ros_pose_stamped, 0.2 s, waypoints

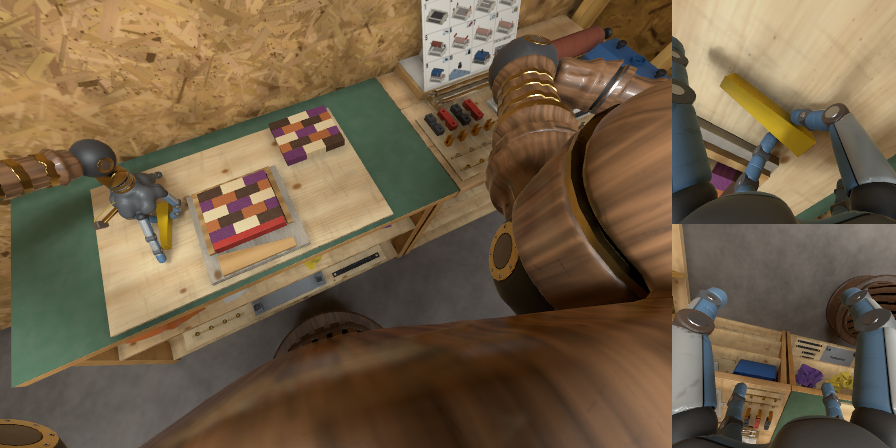R 70 -747 228, 0 0 -100, 46 89 0, 195, tips 0 -110 179, 109 0 179, 0 109 179, -109 0 179. L 652 320 40, 0 0 -100, 9 100 0, 34, tips 0 27 179, 146 0 158, 0 -27 179, -146 0 158. Base. Camera 93 -24 839, 39 -15 -91, -37 -93 0
right_pose: {position: {x: 0.0701, y: -0.7473, z: 0.2283}, orientation: {x: -0.234, y: -0.972, z: 0.001, w: 0.002}}
right_gripper: {position: 0.1954}
right_thumb: {thumb_x: 0.0000, thumb_y: -0.1096, thumb_z: 0.1789}
right_index: {index_x: 0.1094, index_y: 0.0000, index_z: 0.1790}
right_middle: {middle_x: 0.0000, middle_y: 0.1094, middle_z: 0.1790}
right_ring: {ring_x: -0.1094, ring_y: 0.0000, ring_z: 0.1790}
left_pose: {position: {x: 0.6520, y: 0.3200, z: 0.0400}, orientation: {x: -0.047, y: -0.999, z: 0.000, w: 0.002}}
left_gripper: {position: 0.0345}
left_thumb: {thumb_x: 0.0000, thumb_y: 0.0273, thumb_z: 0.1787}
left_index: {index_x: 0.1458, index_y: 0.0001, index_z: 0.1575}
left_middle: {middle_x: 0.0004, middle_y: -0.0268, middle_z: 0.1793}
left_ring: {ring_x: -0.1458, ring_y: -0.0002, ring_z: 0.1577}
base: {forward: 0.0000, left: 0.0000, turn_left: 0.000}

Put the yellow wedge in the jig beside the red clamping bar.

right_pose: {position: {x: 0.0700, y: -0.7473, z: 0.2284}, orientation: {x: -0.234, y: -0.972, z: 0.001, w: 0.002}}
left_pose: {position: {x: 0.6520, y: 0.3200, z: 0.0401}, orientation: {x: -0.045, y: -0.999, z: 0.001, w: 0.003}}
left_gripper: {position: 0.0128}
left_thumb: {thumb_x: 0.0000, thumb_y: 0.0204, thumb_z: 0.1788}
left_index: {index_x: 0.1449, index_y: 0.0001, index_z: 0.1585}
left_middle: {middle_x: 0.0004, middle_y: -0.0188, middle_z: 0.1788}
